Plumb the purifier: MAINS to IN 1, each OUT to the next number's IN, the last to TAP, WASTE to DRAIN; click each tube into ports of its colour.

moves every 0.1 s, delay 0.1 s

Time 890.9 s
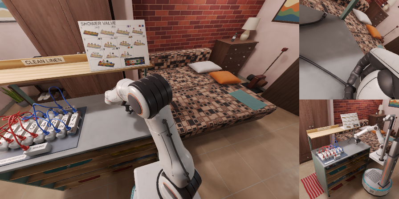C543 R468670389510599494568497573000t525554653i526581656m509564589r486561579l469560572e501548303 E485543

R489501462499515500500
R488502460499515500500
R488502461498513500500
R489503464498512500500
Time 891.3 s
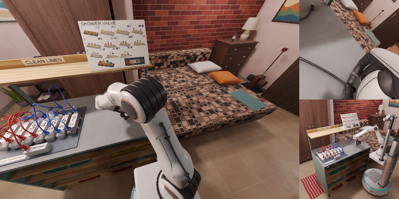C543 R463671374509599493581497559000t525554653i526581656m509564589r486561579l469560572e499548300 E485543

R491503470498510500500
R493504477498506500500
R495505483499503501500
R498506486499502501500t502513494i503486493
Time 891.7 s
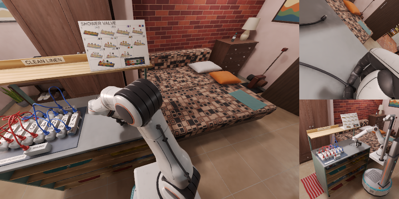C543 R459672363508599491587497549000t525554653i526581656m509564589r486561579l469560572e496549298 E485543

R499505490t501509496i502490495m500501499r499501499l500500499
R500503495t501506498i501493497
hold
R501500499499500500500l501500500
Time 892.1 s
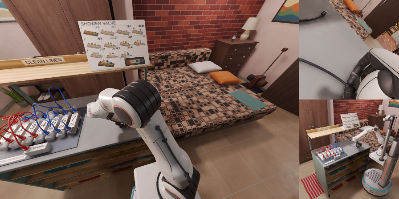C543 R458674360507599491588498548000t525553654i526581656m509565588r485561579l468560571e495549297 E485543

Rt501508496i502492495l501500501
hold
Rt501506497i501493497
Rt500502500i500498500l500500499
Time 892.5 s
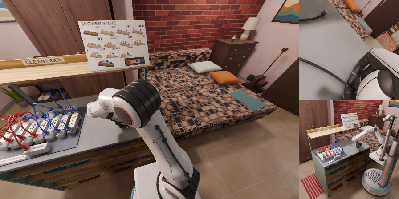C543 R458674359507599490588498548000t525553654i526582655m509565588r485561579l468560572e495549297 E485543

Rt500499500i500500501
Rt500498500i500501500
Rt500498500i500502500
Rt500498500i499503500
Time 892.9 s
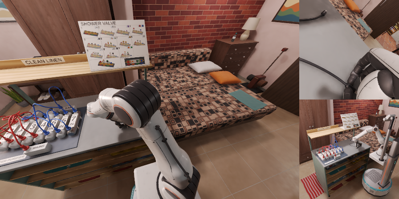C543 R458674359507599490588498548001t525551654i526583656m509565588r485561578l468560571e495549297 E485543

Rt500493500i499507500m500499503r500499502l501499502
Rt500490500i498512500m500499508r500499505l502497507
Ri498512501m500500509r500497510l501498505
Ri499509501m500500508r500498506l501498508
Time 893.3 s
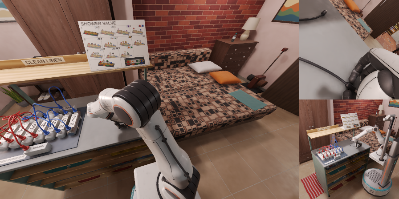C543 R458674359507599490588498548015t525542654i524593655m509564595r485560584l469557576e495549297 E485543

Ri499506501m500499508r500499503
Ri499503501m500499506r500500503l500500504
R501497500m500499505l501500502
R500488501i500500502r500500503l501500502
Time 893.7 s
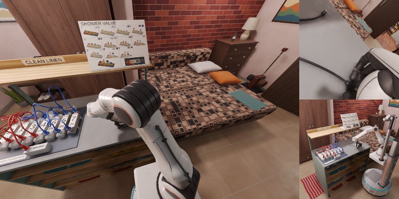C543 R458674359508599490588498548019t525540654i524597656m509563603r485558589l469557581e495549297 E485543

R500479500497498500500i500497501r500500503l501500502
R502476493490492500500i501495500l501500502
R506479486482488500500r500499502l501499501
R509485480478485501500r500499502l501499501
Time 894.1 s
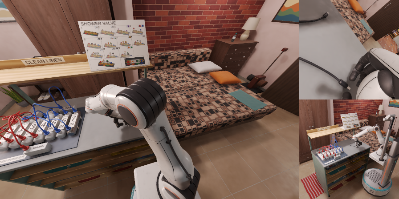C543 R459665356509597477583505556017t525540654i524594657m509562605r486558592l470556584e499546295 E485543

R509491478477483502500
R509495477477483502500
R509496479478483504500
R509497480479482506500
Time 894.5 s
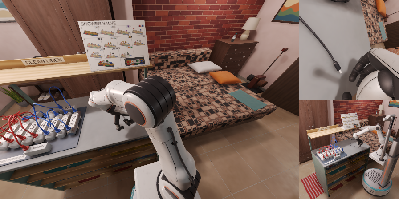C543 R462662346515586452569526568016t525540654i524594657m509562605r486557594l470555585e503544294 E485543

R509496480479481507500
R508496481480481508500
R507496483481481509500
R508495483482480510500
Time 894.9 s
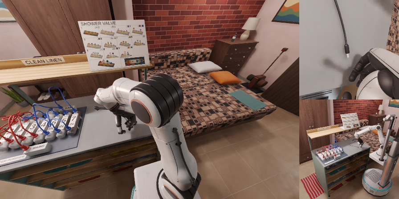C543 R466660336525568431540557571016t525540654i524594657m509562605r486557594l470555585e507543294 E485543

R508494484483480511500
R508492485484480512500
R508491487485480513500
R508488490485480514500
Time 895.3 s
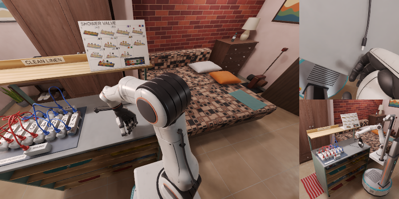C543 R470656329536555425508578562016t525540654i525594657m509562605r486557594l470555585e511541293 E485543

R508485495486480515500
R506484502488480516500
R504485507490480517500
R502486511491480517500
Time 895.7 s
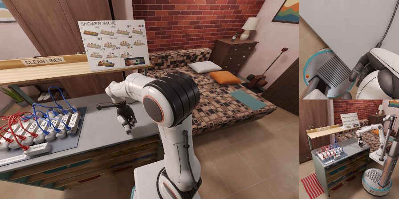C543 R472651329546551427476586545016t525540654i525594657m509562605r486557594l470555585e513541293 E485543

R501488513492479517500
R499490514493479518500
R498491516494479519500
R498492517495480519500
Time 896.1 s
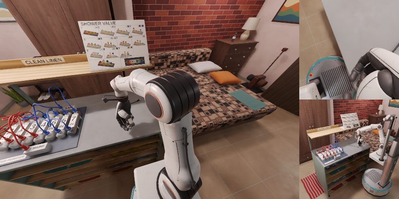C543 R472646335553556437443579523016t525540654i525594657m509562605r486557594l470555585e514541295 E485543

R498493516496480519500
R498494516498480520500
R497495517500480520500
R497495518501480520500
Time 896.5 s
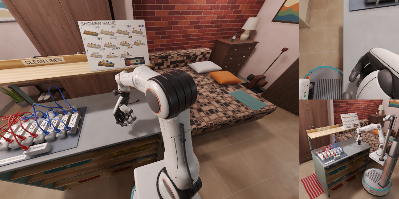C543 R470644345552571453418556495016t525540654i525594657m509562605r486557594l470555585e515542299 E485543

R496495518502480520500
R497496518503481521500
R497496518504481520500
R497496520506481520500
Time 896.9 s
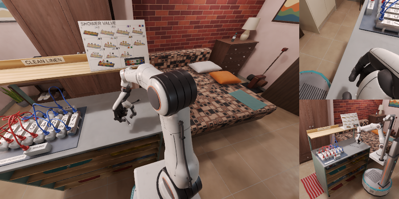C543 R467643354539587470409530470016t525540654i525594657m509562605r486557594l470555585e516543302 E485543

R496496521507482520500
R496496522508482520500
R496497523509482520500
R496501523511484519500
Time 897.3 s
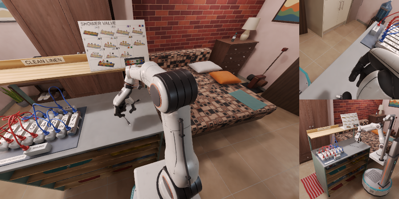C543 R464643364516598488415508448016t525540654i525594657m509562605r486557594l470555585e518544304 E485543

R496506521510486517500
R498513512507490512500
R500517504504494507500
R501512499
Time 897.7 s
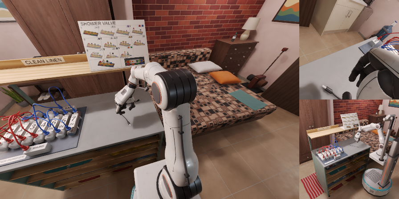C543 R461648371498600500424499435016t525540654i525594657m509562605r486557594l470555585e518545307 E485543

R501503499501500500500
hold
hold
R501509495t500502501i500496500
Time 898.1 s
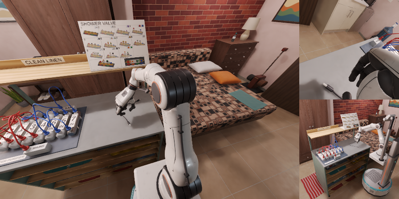C543 R461649371498600501424499435016t525540654i525594657m509562605r486557594l470555585e518545307 E485543

R501520492499500499500t499500500i500498499
R501527491494501495500t500504499i501495498m500500498r500500498l500500498
R500530492488502491500t500502500i500498500m500500501r500500501l500501500
R500529494486503490500t500502499i500496499m500500499r500500499l500500499
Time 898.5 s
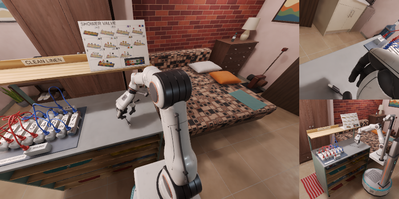C543 R461660367506599491423499436011t525543654i525589656m509562604r486557593l470556584e515549314 E485543

R500524497489502491500t500500501i500500501m500500502r500500501l500500501
R501518499494501494500t500501499i500498499m500500501
R501514500t500500501i500501501
R501507499
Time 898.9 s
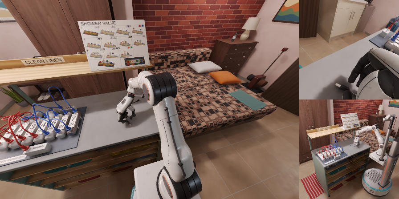C543 R462668366515597480422499438010t525544654i525589656m509562605r486557594l469556585e511555321 E485543

hold
hold
R501499500
R501500500500501500500
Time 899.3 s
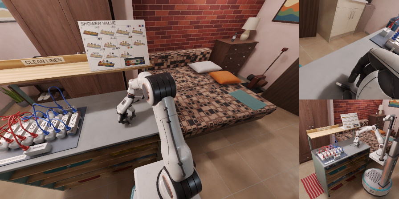C543 R462669366515597480422499438011t525543655i525590657m509562605r486557594l469556585e511556321 E485543

R501501499500505500500
R501502498500509501500
R501503497500511501500
R501503497501511500500
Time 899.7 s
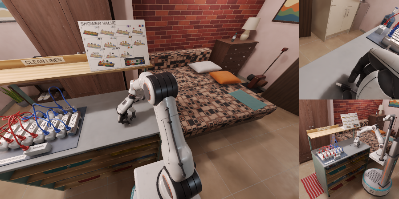C543 R462670366513597479416499445011t525543655i525590657m509562605r486557594l469556585e512555321 E485543

R501505497501507500500
R501506498
R501504499
hold
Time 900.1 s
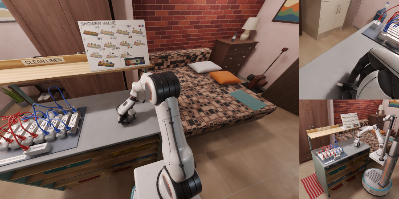C543 R462673365511597478412500453011t525543655i525590657m509562605r486557594l469556585e513553320 E485543

hold
R501499499
R501502499
R501504499
R501505499
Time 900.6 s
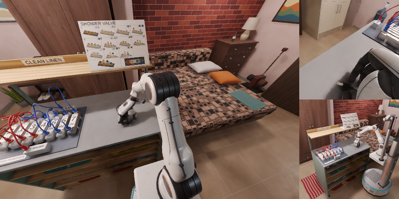C543 R462674365511597479412500453011t525543655i525590657m509562605r486557594l469556585e513554320 E485543

R501504499
R501503499
R501499499
hold
hold
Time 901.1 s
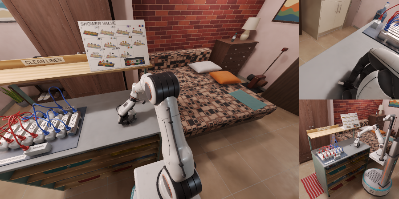C543 R462675365511597479412500453011t525543655i525590657m509562605r486557594l469556585e513554320 E485543

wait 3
Rt499505500i500495500
R501501499t500505500
R501502499i501494500
R501502499t500503500i501495500
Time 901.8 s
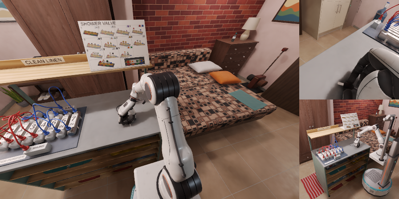C543 R462675365511597479412499453004t524548654i525585657m509562605r486557594l469556585e513554320 E485543

R501502499i501495500
Ri500495500
R501503499t500499500i500499499
Rt500503498i500496497m500500497r500500497l501500497
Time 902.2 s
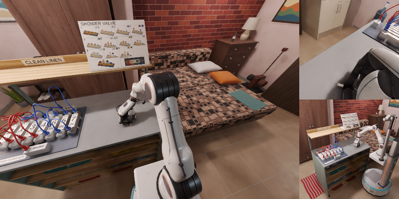C543 R462675365511597479412499453001t525549654i526581657m509562605r486557594l469556585e513554321 E485543

R501502499t501507497i501493496m500499495r500500496l501501496
Rt501508497i502492496r500500496
Rt501509497i502492496m500500495r500500496l501501496
Ri501492497m500500495r500500496
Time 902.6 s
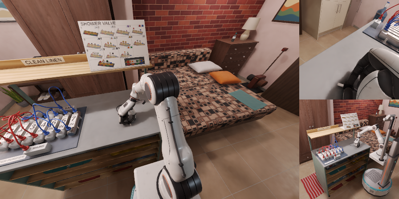C543 R462675365511597479412500453000t525550653i527580655m509561600r486557589l470557580e513554321 E485543

Rr500501496l501501497
Rt500509497m500500496r500501496l500501497
Rm500500496r500501496l500501497
R501495499t501516494i503486493m500501496r500501496l500501497
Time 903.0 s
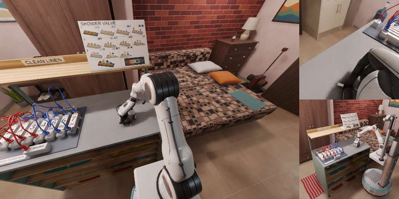C543 R462675365511597479412500453000t525550653i526579656m509561594r486558584l470558576e512554321 E485543

R501488500t503524489i505478487m500501497l500501497
R500478500500501500500t503522489i505479487m500501497r499502498
R500468500501502500500t502519491i503481490m500501497r499501497l500501498
R501457499503504498500t501514494i503485493m500501496r500501497l500501497
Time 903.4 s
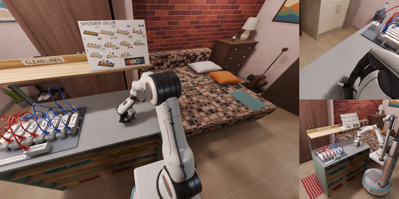C543 R462669365511597479411500453000t525552654i526579656m509563590r486559581l469559573e513553318 E485543

R502448497506506497500t501511496i502489495m500501497r500502497l500501498
R502444495508508496500t501514493i501486492m500501499r500502499
R503442494509510496500t502517491i503484490m500501501l500500501
R503443494509511495500t502519490i504481489
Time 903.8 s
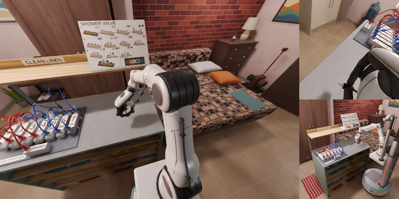C543 R462647365514598488407508463000t525551654i526579657m509564587r486561578l468560571e519544304 E485543

R504443494510512494500t503522489i503479487
R504443494511512494500t505524487i499478485
R504445492511512495500i504476484
R504444492511513494500t505525486
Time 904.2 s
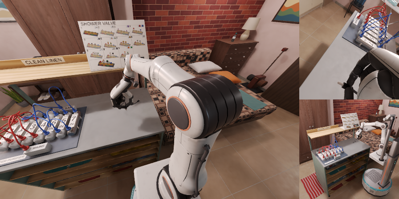C543 R464620363521598502403521486000t524552654i526578657m509564588r486561579l468560572e528536280 E485543

R504446491511514494500
R505446490512514494500
R507448488512514493500
R508448486512514493500
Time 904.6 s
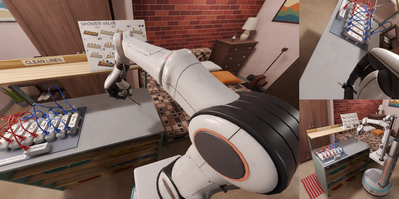C543 R467596360531594513405530511000t524552654i526578657m509564588r486561579l468560572e535536267 E485543

R508448484513513493500
R510450480512513493500
R512452478511513494500
R512453477511513494500
